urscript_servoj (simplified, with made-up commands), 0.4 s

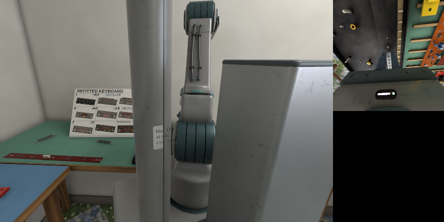R joints 28 26 -1 129 -20 25 -79, 381 -220 46, -5 -15 -99, 92 -38 1, 13. Torso joints 491. Base. Camera -277 202 445, 90 -32 -30, -34 -94 1
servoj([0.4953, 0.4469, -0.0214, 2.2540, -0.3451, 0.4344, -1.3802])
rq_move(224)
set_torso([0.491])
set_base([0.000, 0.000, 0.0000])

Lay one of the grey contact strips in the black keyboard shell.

servoj([0.4773, 0.4948, -0.0359, 2.2422, -0.3592, 0.4160, -1.3592])
rq_move(255)
set_base([0.000, 0.000, 0.0003])
